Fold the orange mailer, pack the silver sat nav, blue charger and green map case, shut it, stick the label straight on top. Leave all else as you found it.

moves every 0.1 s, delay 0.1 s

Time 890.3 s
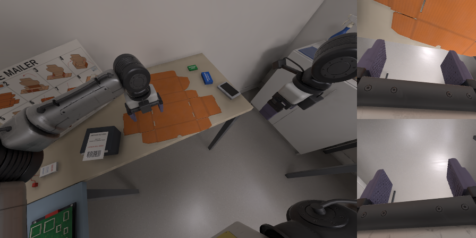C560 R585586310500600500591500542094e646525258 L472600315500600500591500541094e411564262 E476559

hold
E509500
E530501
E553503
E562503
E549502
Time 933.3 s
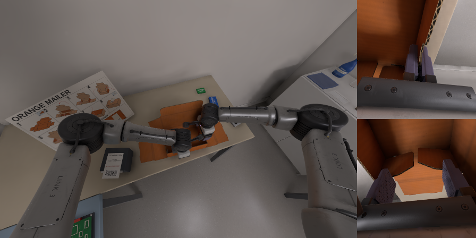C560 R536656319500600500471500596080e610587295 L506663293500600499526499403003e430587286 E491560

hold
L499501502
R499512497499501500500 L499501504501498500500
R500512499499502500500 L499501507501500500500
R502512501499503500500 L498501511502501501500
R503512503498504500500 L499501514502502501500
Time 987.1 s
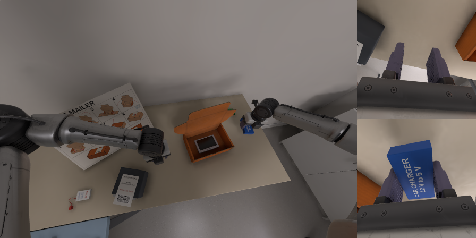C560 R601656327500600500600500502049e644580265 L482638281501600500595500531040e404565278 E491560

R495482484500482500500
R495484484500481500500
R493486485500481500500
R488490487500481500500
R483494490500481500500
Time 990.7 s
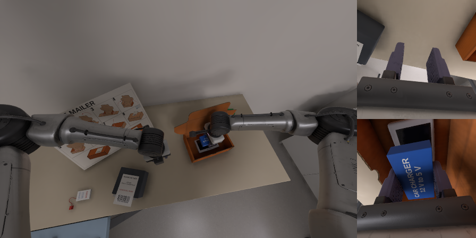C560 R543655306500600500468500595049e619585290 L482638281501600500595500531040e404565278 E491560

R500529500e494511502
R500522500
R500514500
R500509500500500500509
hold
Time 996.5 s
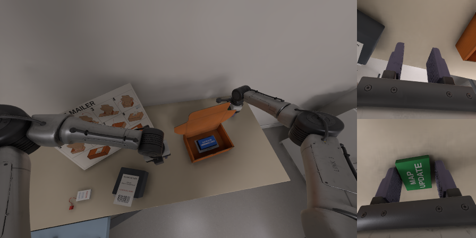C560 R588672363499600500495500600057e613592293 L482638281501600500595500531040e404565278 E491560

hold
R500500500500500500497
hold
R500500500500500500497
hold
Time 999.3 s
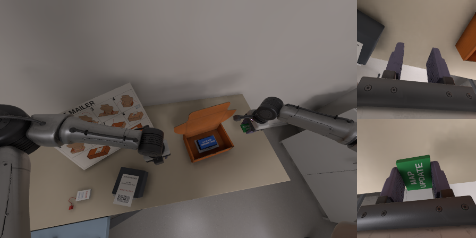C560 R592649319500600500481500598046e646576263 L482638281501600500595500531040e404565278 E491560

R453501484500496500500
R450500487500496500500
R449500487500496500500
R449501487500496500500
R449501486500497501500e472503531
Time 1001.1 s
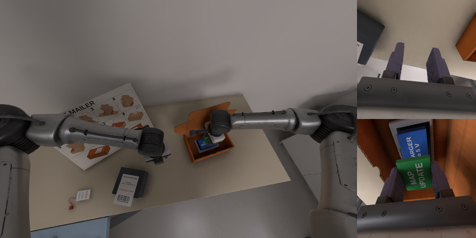C560 R543650306500600500468500595046e620581291 L482638281501600500595500531040e404565278 E491560

hold
hold
R500506500
R500513500
R500520499
R500522499
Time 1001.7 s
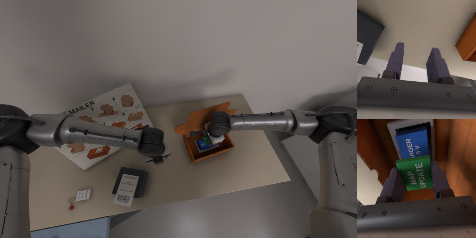C560 R543654306500600500468500595046e619583291 L482638281501600500595500531040e404565278 E491560

R500519500
R500513500
R500509500
R500506500500500500508
hold
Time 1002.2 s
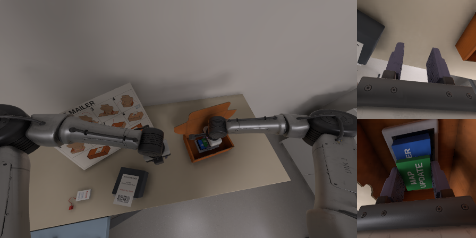C560 R543661306500600500468500595046e618587291 L482638281501600500595500531040e404565278 E491560

hold
hold
R500499500
R500494500
R501487501
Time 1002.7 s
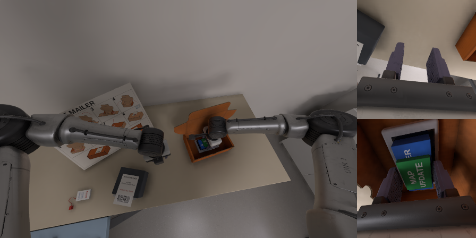C560 R543661306500600500468500595054e618587291 L482638281501600500595500531040e404565278 E491560

R504478501500500502500e508484497
R509472502499500503500e515482492 L500500500500500500520
R520474504498500506500 L501500502501502499500
R532482505496500510500 L501499504503505498500
R542488507495500513500 L501497507506509497500
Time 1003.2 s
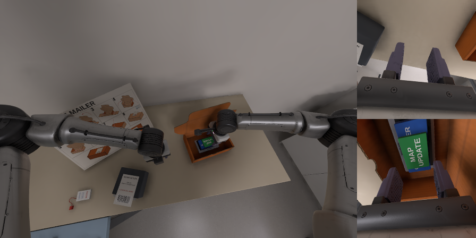C560 R551649307491600497468500595054e629580283 L482638282502600501596498528047e404565277 E491560

R547492508495500514497 L502496509509512496500
R548493509495500515500 L502495511510514495500
R547492509495500515500 L502495511510515495500
R546488511495500515497 L502494512510516495500
R545485512496500515500 L502495512510516495500
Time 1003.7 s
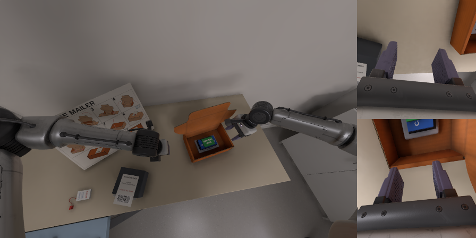C560 R575644312465593488469500595048e646578262 L483636288512598517599487501060e400564275 E491560

R544482513496500515497 L503495512510516495500e490496494
R540480515495499515500 L503495511510516495500
R529480521495499515497 L502494511511516495500
R515482528495500515500e493499514 L502494512510515494500
R499484536495500515500 L502494511510515494500
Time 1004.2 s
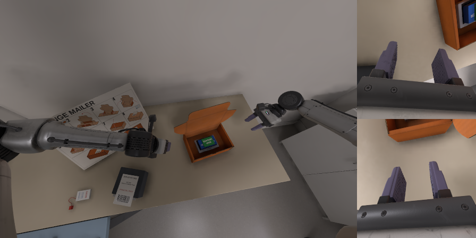C560 R592634322441579481468500595042e648577258 L484633294528592529593481470060e394564271 E491560

R488485543495500514500 L503494511510515495500
R481487544495500514500 L502494511510516495500
R481488541496500513500 L502494511510516495500
R485492531497500510500 L502494510511516494500
R490495521498500506500e482503520 L503494510511515494500e492498493
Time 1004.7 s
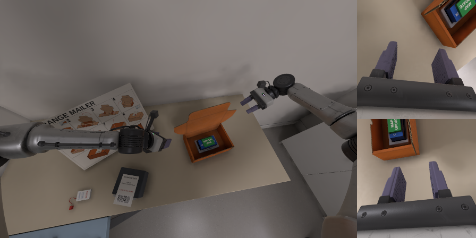C560 R585628343425561475468500595042e635582276 L486630299546582534579481441060e389565267 E491560

R496498510499500503500 L503494510510515495500e495496495
L503494510510516495500e494494495
L503494509510516494500
L503495509510516495500
L502493510510515495500
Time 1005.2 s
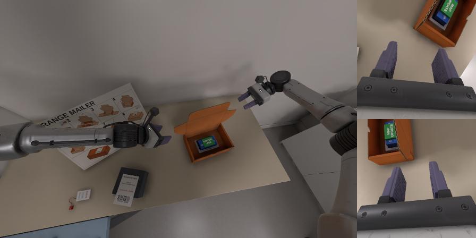C560 R584627346423558474468500595042e633582279 L487627304563571533557487419060e387562265 E491560

L503493510510515495500
L503494508509515495500
L503495507509514495500
L501496507507511496500
L500497504505507498500
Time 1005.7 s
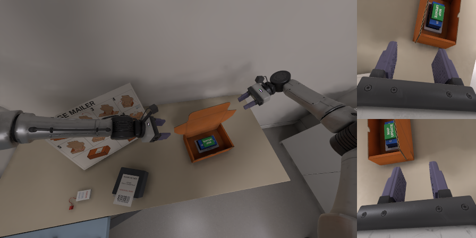C560 R584627346423559474468500595042e633582279 L488624309576560526534498406060e395547268 E491560

L500498503
hold
hold
hold
R497501503 L511499503
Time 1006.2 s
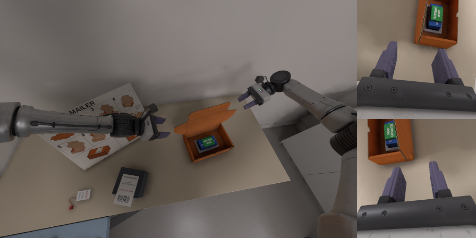C560 R584627346423559474468500595042e633582279 L488623309577559525531500405060e397544268 E491560

R494502507 L523499507
R492504512 L537500511500501499500
R490505514 L545500514500501499460
R487507511 L547503514500500500460
R485507506 L542505512500499500460
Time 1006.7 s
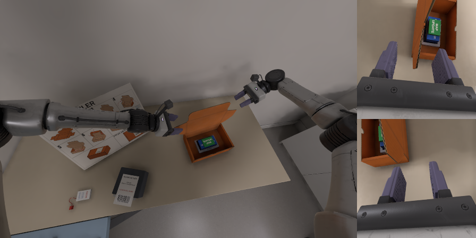C560 R579629351423559474468500595042e627584284 L507624315577559524531499405056e407554277 E491560

R484508500 L531507507500499500460
R483508497 L521506504500500500460
R485507496 L511503501501500500462
R489505496 L504501500
R497503490 L500501498
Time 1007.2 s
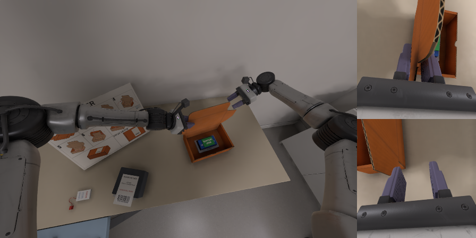C560 R572633350423559474468500595042e626586285 L517626317577559525531500405011e412564281 E491560

R503501483e515495487 L500500498
R506500476e520492483 L501500498
R505500472e522493479
R499500472e519497480
R492500474
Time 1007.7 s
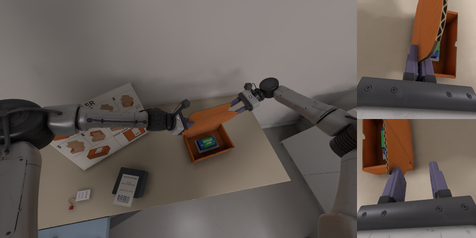C560 R573633338423559475468500595041e635583276 L517626316577558525530500405003e411564281 E491560

R483500478
R478500483
R477500487
R478500490
R479500490
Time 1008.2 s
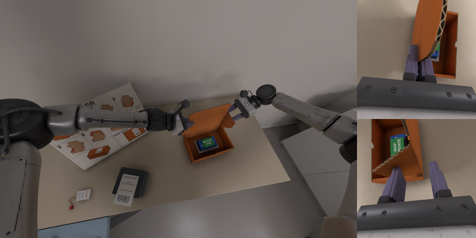C560 R564633330423559474468500595042e638583273 L517626316577558525531500405003e411564281 E491560

R480500490500500500460
R486500496
R493500504
R497500508
R498500508e496498505
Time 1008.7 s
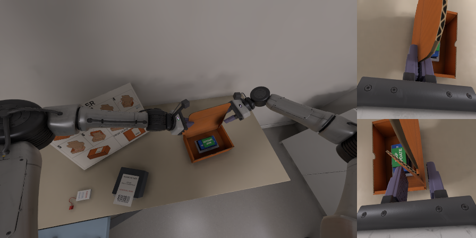C560 R558633328423559474467500595025e636584275 L517626317577558526532500405003e411565281 E491560

R498500506e497497504
hold
hold
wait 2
L500500499499500500515
hold
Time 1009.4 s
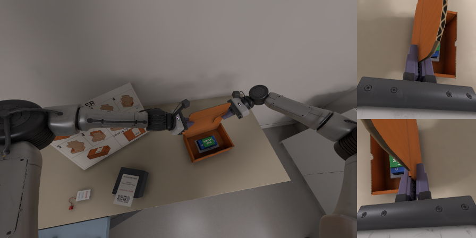C560 R557633330424559473467500594005e635583276 L517626316577558526531500405003e411565281 E491560

hold
L500500500
hold
hold
R500499500500501500500 L495496499500500500522
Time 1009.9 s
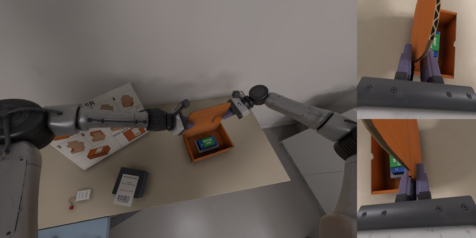C560 R557633330423559474467500595005e635583276 L517626316577559525531499405018e411564281 E491560

L487490496
L477484494
L468479493
R500500501 L467482500
L470493513e526432492
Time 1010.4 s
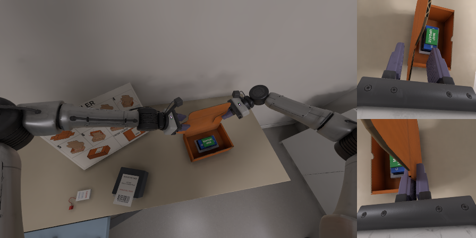C560 R557633330423559474468500595005e636583276 L507619314577558525532499405040e406548275 E491560

L476504522e531454499
L481520517
L486535509
L491537503
L496529498
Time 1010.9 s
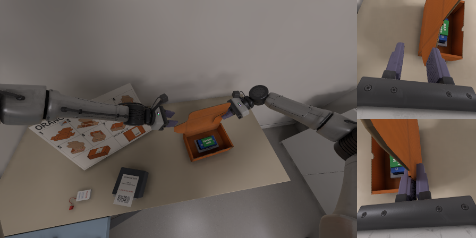C560 R557633330423559474468500595005e636583276 L496628321577558525531499405040e411545277 E491560

L505516486
L512507475
L518501475
L522500483e482553494
L526499492
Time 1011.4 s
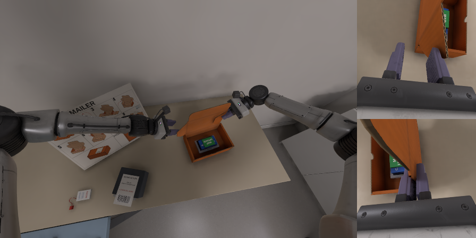C560 R558633330423559473467500594005e635583276 L501634312577559525532499405039e399569274 E491560

L527499499
L526499503
L524499505
L523499504
L522500502500500500460
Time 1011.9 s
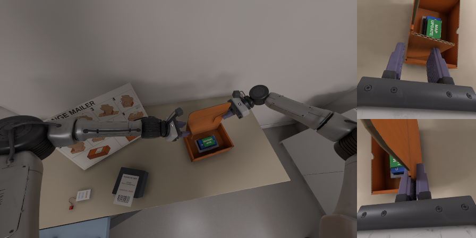C560 R558633330423559474468500595005e635583276 L513633312577559525531499405040e406577278 E491560

L513500504
L503500507
L498500509
L497500508
hold
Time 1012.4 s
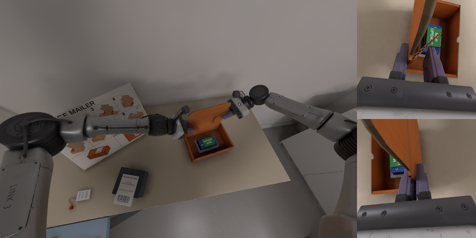C560 R558633330423559474468500595005e635583276 L517633315577559525531500405019e410575280 E491560

hold
L501500500
hold
hold
R499500500500501500535
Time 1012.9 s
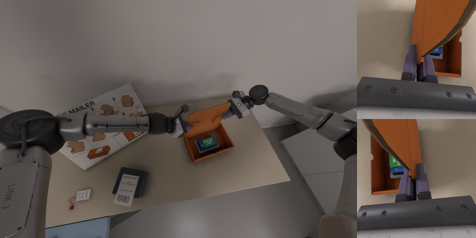C560 R557633330424559473467500594005e635583276 L517633316577559525531500405006e410574281 E491560

hold
hold
hold
hold
hold
R500500501500501500500
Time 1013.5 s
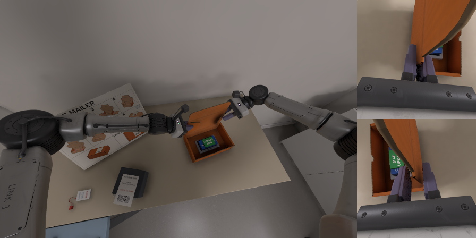C560 R557633330423559474467500595031e635583276 L517633316577559525531499405006e410575281 E491560

hold
R500500500
hold
R501500498
R502500495
R503500492
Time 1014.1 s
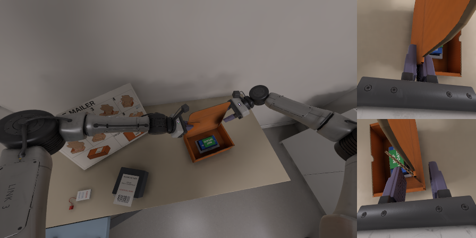C560 R558633329423559474468500595040e636583275 L517633316577559525531499405006e410575281 E491560

R503500491
R506499494
R511496500
R519492507500499500520
R527487513501500499500 L499500500500499500500
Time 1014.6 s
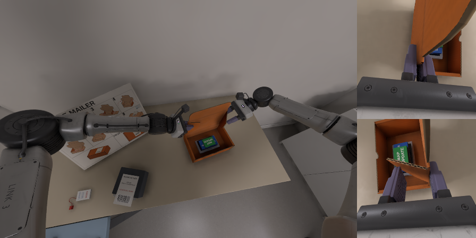C560 R563632328423559474468500595040e639582272 L517633316577559525531500405006e410575281 E491560

R526482519502500495500
R517479524503500491500
R505476530504500487500e487482518 L500500501
R497474534505500484500e481479524
R491475532506500483500e479480524
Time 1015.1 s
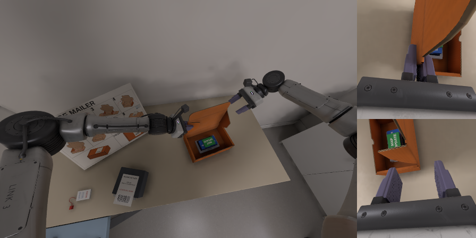C560 R570621341435572478468500595061e634575278 L517633316577559525531499405006e410575280 E491560

R486478524506500483500e480481522
R479483512506500483500e482480517
R471488501506500483500e484481514
R464492492506500482500e484481512
R462493487506500483500e481480514
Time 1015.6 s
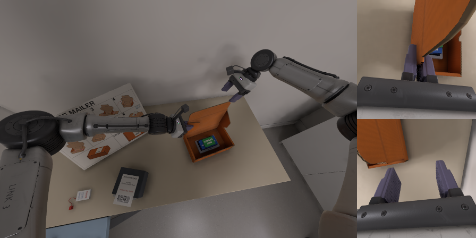C560 R557612346461591487468500595061e625565287 L517633316577559525531500405006e410575280 E491560

R461494485506500483500
R461494485505500483500
R462494485505500483500
R463493486505500484500
R470494488505500487500
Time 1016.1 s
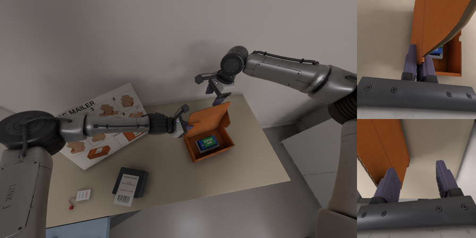C560 R537609338490599497468500595061e610556296 L517633316577559525531500405006e410575280 E491560

R478496491503500491500e477486509
R490498489502500494500
R500500483
R506503478
R508507477
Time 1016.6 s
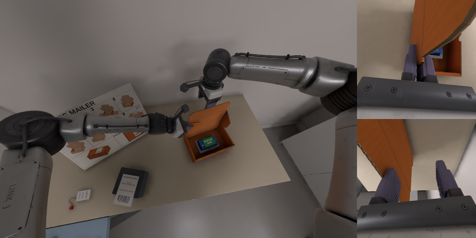C560 R533608331500600501468499595060e607552297 L517633316577559525531500405006e410575280 E491560

R507513478
R506519480
R505523484
R503525490e505509499
R502524492e502507500
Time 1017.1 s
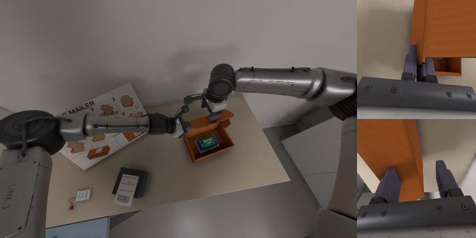C560 R536616322500600500468500595061e611555295 L517633316577559525531500405006e410575280 E491560

R502521492
R502516492
hold
hold
R500503500
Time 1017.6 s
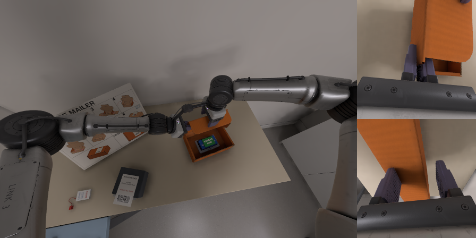C560 R536621320500600500468500595060e612557295 L517633316577559525531500405006e410575280 E491560

hold
L500500501500499499534
hold
hold
hold
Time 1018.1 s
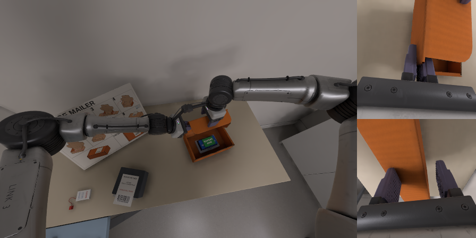C560 R536622320500600500468500595061e612557295 L517633316577558525531500405012e409576280 E491560

hold
hold
L500500500
hold
L501500498
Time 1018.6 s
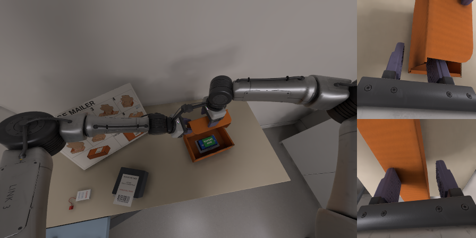C560 R536622319500600500468500595061e612557295 L517633316577558526532500405040e409576280 E491560

L503500494500499500500
L504500491
L504500490500498500500
L500499492
L492496493
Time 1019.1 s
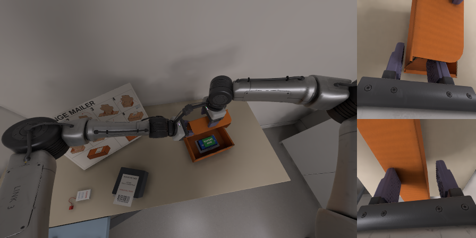C560 R536622319500600500468500595061e612557295 L518633312577558527534500406040e407582279 E491560

L481493495500500501540
L469492496499500502540
R502502496500499500500 L465496502498500504540
R505502488500498500500 L467504515497500507540
R508503482500498500500 L473512528497500509540e509460505
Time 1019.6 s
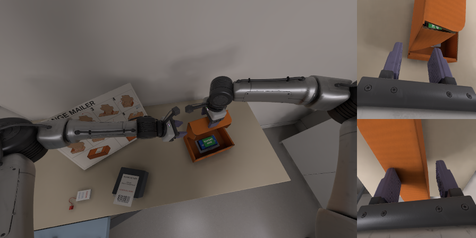C560 R537622317500600500466500594061e614557294 L504631313573563526534499406054e400570275 E491560

R509504481 L477516536497500510540e513482507
R508506481 L483519537496500511500e512504507
R508508480 L494521533495500512500
R508510480 L507522528495500513500
R508511480 L524522522496500513500
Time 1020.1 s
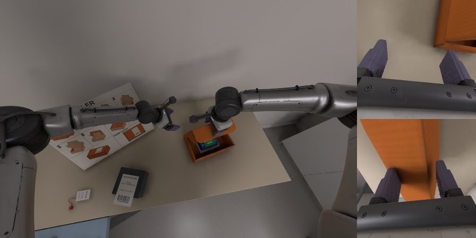C560 R541624307500600500466500594060e619558291 L498640330559578521534499406094e409569280 E491560

R507513481 L537525517496500513500e558505522
R507516481e504504497 L543525513496500513500e564507519
R506516484e505506497 L543524512496500513500e565512514
R503510491 L541525510496500512500e563516509
L538524506497500510500
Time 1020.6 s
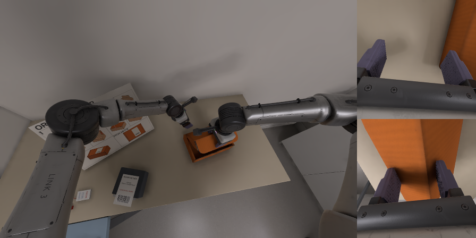C560 R544631299500600500466500594061e622562289 L518654338540591513533499406094e441575289 E491560

L528523499498500507500
L517521494499500505500
L508517492
L504511493
hold
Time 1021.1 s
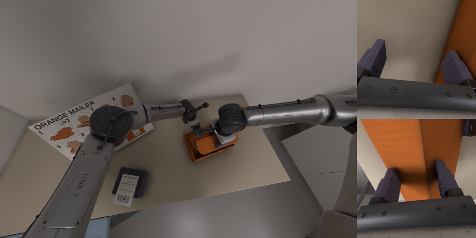C560 R544631299500600500466500594061e622562289 L527663336533594511534500406093e453581289 E491560

hold
hold
R499508502
R499514503
R498517504
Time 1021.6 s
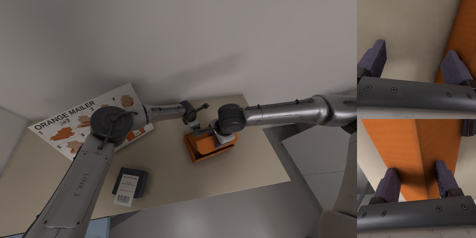C560 R544633300500600500466500594061e622563289 L527663336533594511534500406093e453582289 E491560

R498518505501500501500
R498521506507500502497
R499524505512500504500
R500522501514500505500
R500519499513500505500
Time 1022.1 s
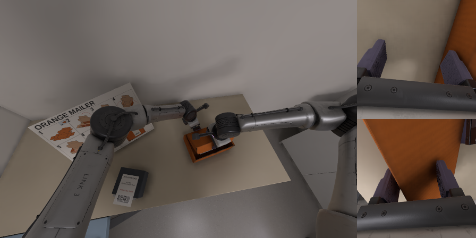C560 R544643301496599512466487593062e622569290 L527663336533594512534500406092e453581289 E491560

R500516499509500504500
R500514498503500502500
R501513497498500499500
R501512496494500498531e495501504
R502508493492500497500
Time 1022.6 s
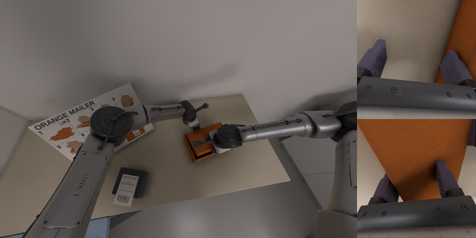C560 R544649299493598519466480592061e623573288 L527664336533594511534500406092e453582289 E491560

R503505489490500497500
R504504487490501497500
R504504487490501497500 L500500499
R503506492491500497500
R502509496492500497500
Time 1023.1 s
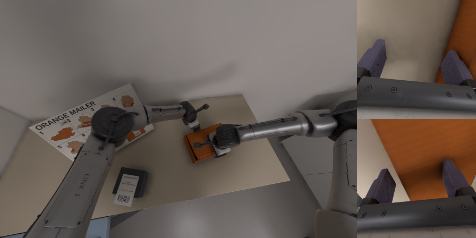C560 R546651294498600504466495594090e622573289 L527664336533594511533500406093e453582289 E491560

R500511498
R500511499
R500508499
hold
hold
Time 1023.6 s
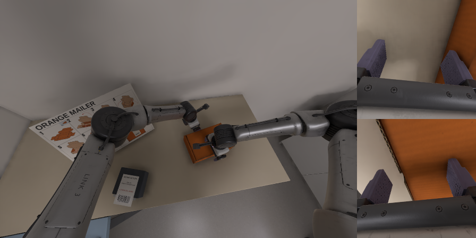C560 R546655294499600501466499594094e621575290 L527664336533594511533500406094e453582289 E491560

hold
R500498499e499496501 L500497500
R500493499e499490501 L500492500e500491500
R500486500e499484501 L500485500e500484500
R500479501e500479500 L500479500e500479500
R500474501e500475500 L500474500e499475500
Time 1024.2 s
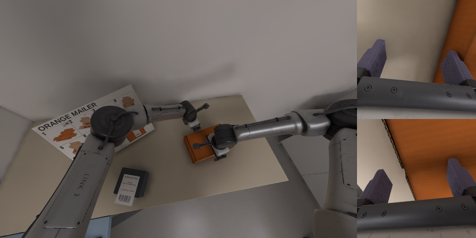C560 R546654294500600500466500594094e621574291 L527663336533594511534500406094e453581289 E491560

R500471500e501473499 L500471500e499473500
R500474500e501475500 L500474500e500475500
R500475500e500476500 L500476500e500476500
R500477500e500477500 L500478500e500478500
R500479500e500479500 L500480500e500479500
